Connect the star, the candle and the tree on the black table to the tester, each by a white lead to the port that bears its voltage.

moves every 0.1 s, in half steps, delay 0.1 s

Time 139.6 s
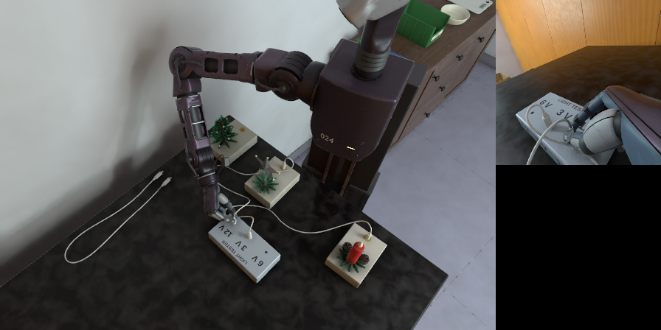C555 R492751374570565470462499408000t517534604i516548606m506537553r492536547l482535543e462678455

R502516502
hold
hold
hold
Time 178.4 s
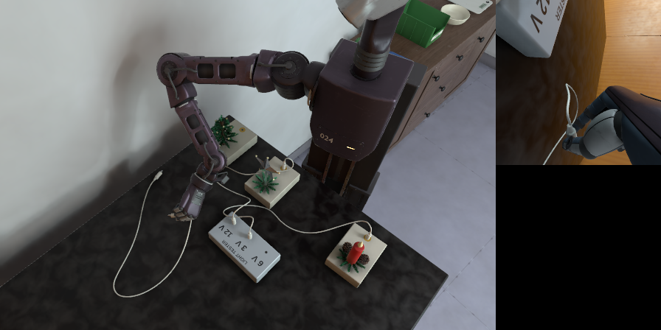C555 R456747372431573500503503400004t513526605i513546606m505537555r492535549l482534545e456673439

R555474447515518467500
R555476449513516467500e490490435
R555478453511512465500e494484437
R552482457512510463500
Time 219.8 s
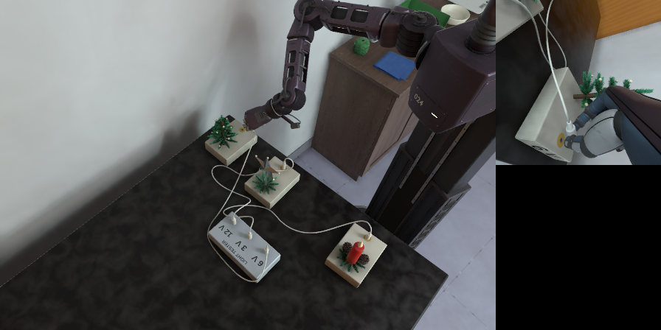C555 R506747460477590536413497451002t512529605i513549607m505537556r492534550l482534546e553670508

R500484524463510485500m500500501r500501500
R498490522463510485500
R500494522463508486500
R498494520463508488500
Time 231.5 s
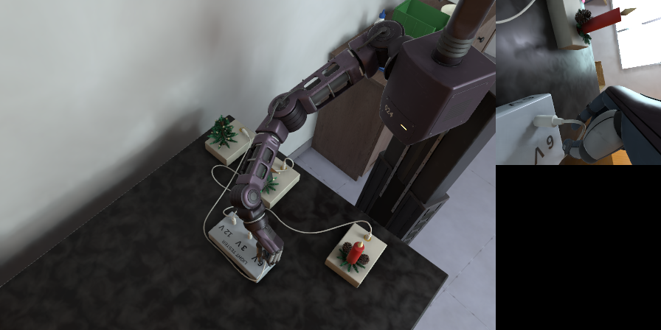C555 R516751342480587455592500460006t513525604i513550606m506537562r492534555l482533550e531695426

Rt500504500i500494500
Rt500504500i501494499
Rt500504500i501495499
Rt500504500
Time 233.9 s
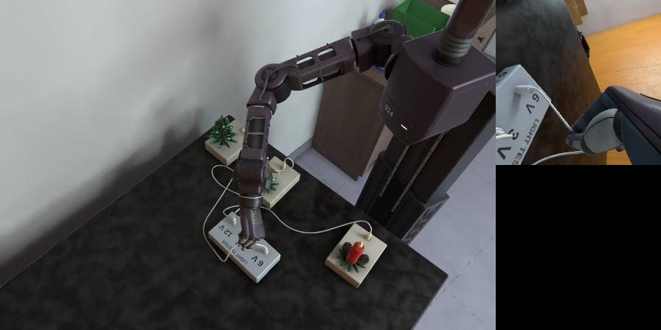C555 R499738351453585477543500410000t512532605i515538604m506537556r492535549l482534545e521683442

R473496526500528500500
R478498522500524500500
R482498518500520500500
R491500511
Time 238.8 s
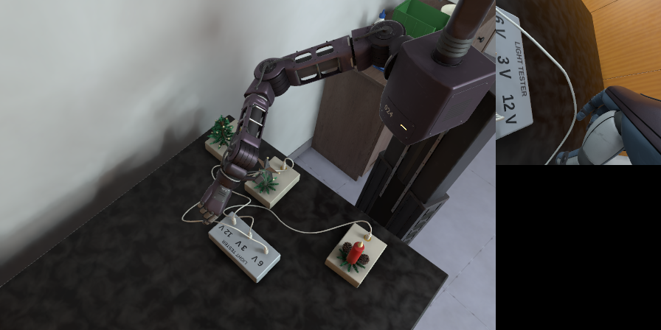C555 R477735370455588512474500404032t512509605i513569606m506537562r492534556l482532550e521686451

hold
hold
R497488510492498501500t500511500i500490500
R490478523482494504500t500512500i500489500
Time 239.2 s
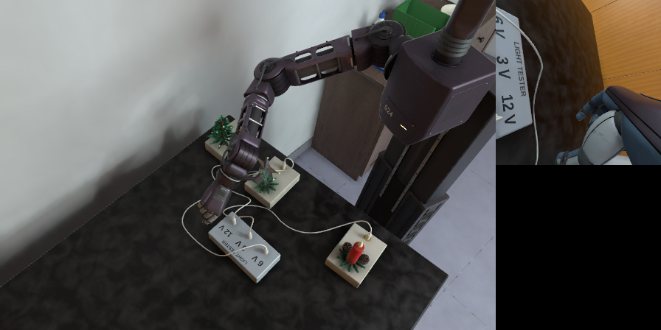C555 R477734371454588511474498403029t513511605i513568606m506537562r492534556l482532550e521686452

R484474539473490508500t500511500i500489500
R485474549469486509500t500505499i500495499
R487472557465486511500t500503500i500497500
R492470560465486511500t500502499i500495499
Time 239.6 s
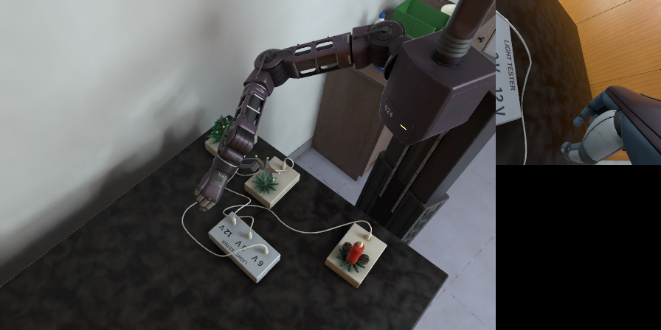C555 R473729379449585488483477404013t513521604i513557605m506537562r492534556l482532550e523687468

R500470568465486513500t500501500i500499500
R507470577466486515500
R520470588468488517500
R533470598472490519500i500501500
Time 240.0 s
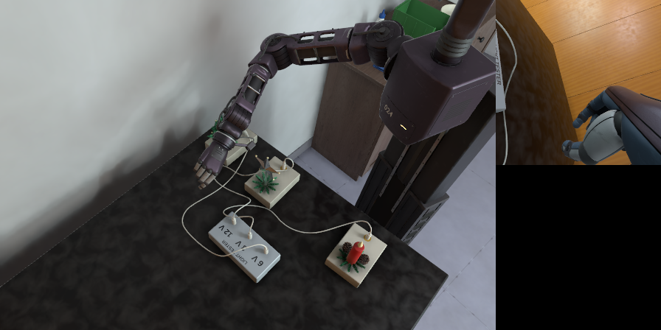C555 R473723394443574465495454411012t513522604i513556605m506537562r492534556l482532550e530688488

R545474603480496518500
R553482599490504517500
R558492592501512514500
R558502588507516511500
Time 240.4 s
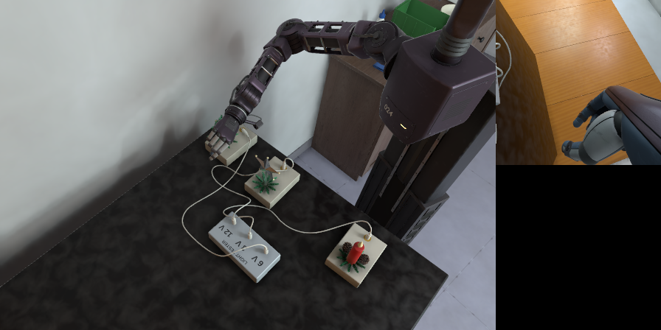C555 R483718414434564460500446416012t513522604i513556605m506537562r492534556l482532550e546692507

R556512584515522509500
R553520579521530508500
R545528573524534504500e581522534
R538532564524534502500
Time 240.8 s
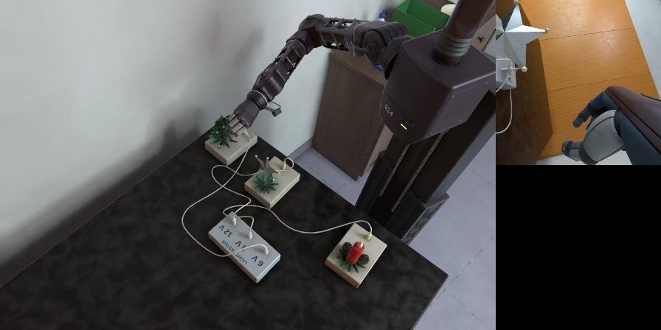C555 R493720429426563476490455411012t513522604i513556605m506537562r492534556l482532550e564696517

R533536557524536500500
R525538553524536498500
R522542548524536496500
R518544544524536496500
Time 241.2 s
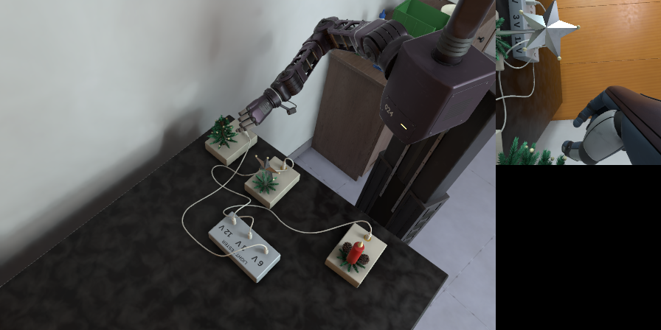C555 R499728442424565504469470410012t513522604i513556605m506537562r492534556l482532550e574701517

R514546540522534496500
R513546535522534496500
R509548533522534496500
R505550531522532496500
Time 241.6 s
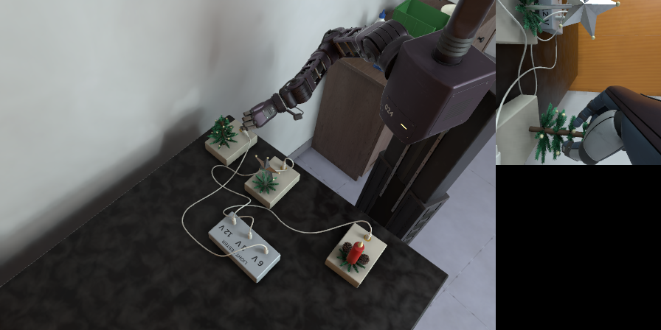C555 R502738452431564535445486418012t513522604i513556605m506537562r492534556l482532550e581711512

R500548526518530496500
R498544522516526496500
R497538514513520495500
R497534510510514497500
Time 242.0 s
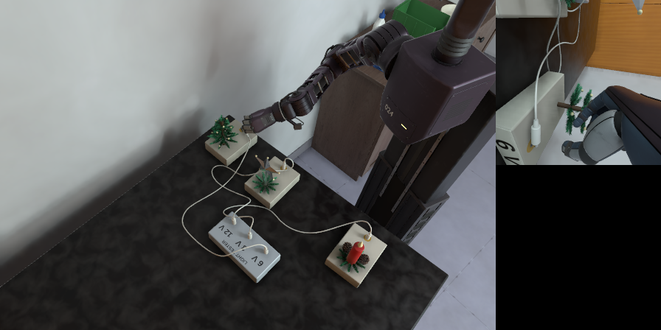C555 R502746457441561553432496427012t513522604i513556605m506537562r492534556l482532550e583718505

R499524506506508499500
hold
hold
hold
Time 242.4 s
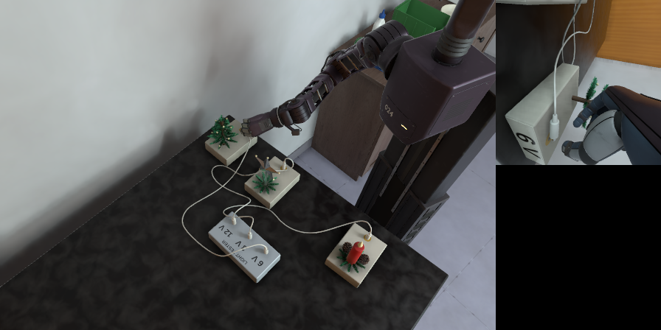C555 R502750459444559558428500431012t513522604i513556605m506537562r492534556l482532550e584720503

hold
hold
R498500496
hold
R498500498
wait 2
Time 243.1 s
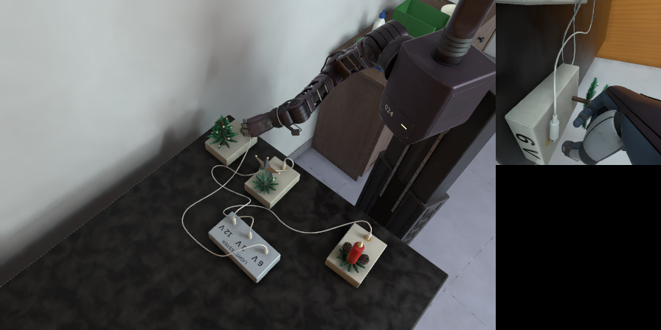C555 R502750459444559558428500430012t513522604i513556605m506537562r492534556l482532550e583720503

hold
R498516496498504498500
R499532494498506498500
R499538494498504498500
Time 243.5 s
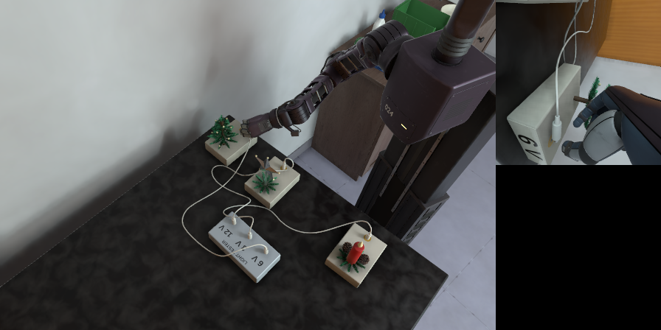C555 R501754459446561559426500432012t513522604i513556605m506537562r492534556l482532550e584722501

R500530496498502498500
R500518498
hold
hold
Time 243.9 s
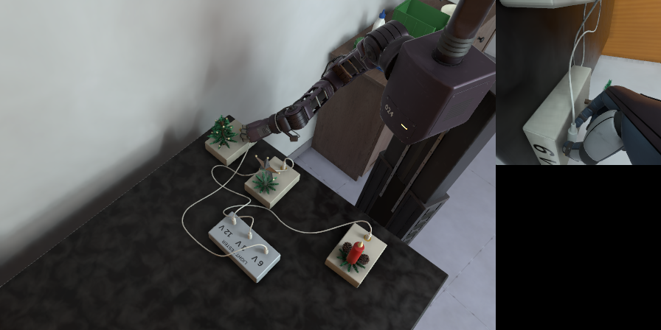C555 R502757458447561558426499433012t512522604i512556605m506537562r492534556l482532550e585723499

Rt501504500i500496500
hold
hold
Rt501504500i501494500
Rt501504500
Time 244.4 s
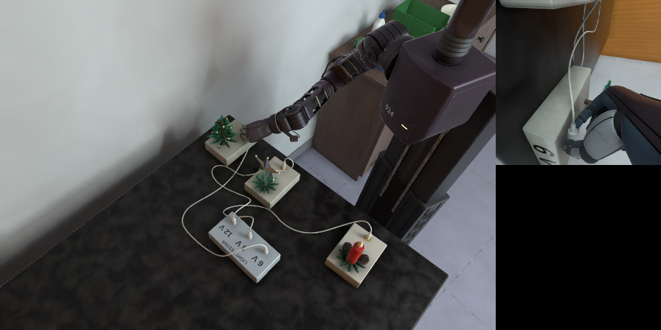C555 R501757458447561558426499433008t512525604i512555606m506537562r492534556l482532550e585723499

Rt501504500i501493500
Rt501505500i501492499
Ri501490499
Rt500505500i501490499
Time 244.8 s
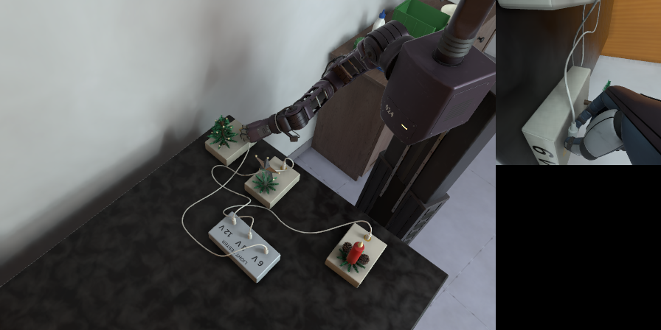C555 R501757458446561558426499433004t512529605i512553607m506537562r492534556l482532550e584723499

Rt501505500i502489498
R502506502t501504499i502490497
Rt501508497i502486495m500500498r500500498l501501499
R502502504500502498500t502511496i503483494m500500497l501500498
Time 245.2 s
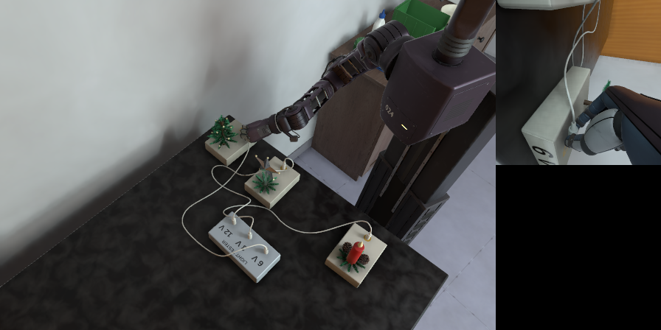C555 R501757458446561558426499433001t512531605i513552607m506537562r492534555l482533550e585723499

R503480510496506498500r500500497l501500498e495488514
R504456516490510499500i503482494m500500497l501500498
R504446522480516498500t501510497i502486496r500500498l500500498
R506452525474520498500t501507498i502490498m500500497r500500498l500500498
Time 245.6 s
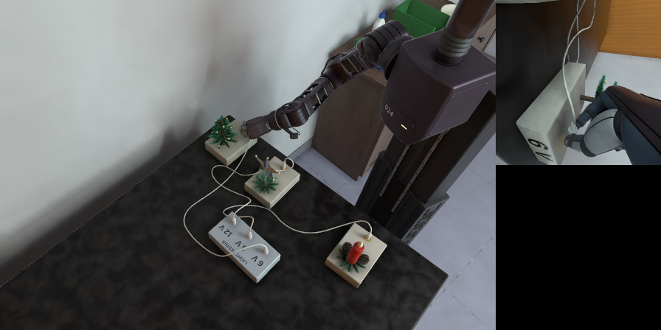C555 R502750461451566556422495438001t513530605i513549606m506537558r492534552l483533547e584720502

R504464524470522497500t500507498i501492498r500500498
R502476522468524497500r500501499l500501499
R500486518468524495500i501491497
R499490514468522495500t501508498
